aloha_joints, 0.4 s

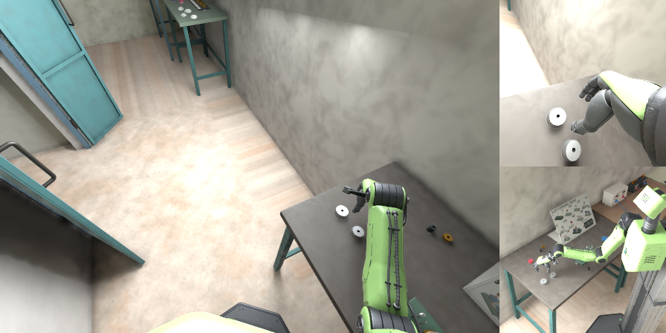R joints 15 11 93 -73 17, 568 -251 99, 0 0 -100, 96 -29 0, 56, tips 15 12 125, 24 82 125, 6 83 125, -10 40 66. Torso joints 803. Base. Camera 123 18 752, 60 15 -78, 25 -97 0
[0.265, 0.186, 1.631, -1.280, 0.300, 0.58, 0.015, 0.012, 0.125, 0.024, 0.082, 0.125, 0.006, 0.083, 0.125, -0.010, 0.040, 0.066, 0.803, 0.000, 0.000, 0.000]

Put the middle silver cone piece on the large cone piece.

[0.231, 0.137, 1.543, -1.146, 0.225, 0.60, 0.015, 0.011, 0.125, 0.024, 0.083, 0.125, 0.006, 0.084, 0.125, -0.010, 0.040, 0.067, 0.803, 0.000, 0.000, -0.001]
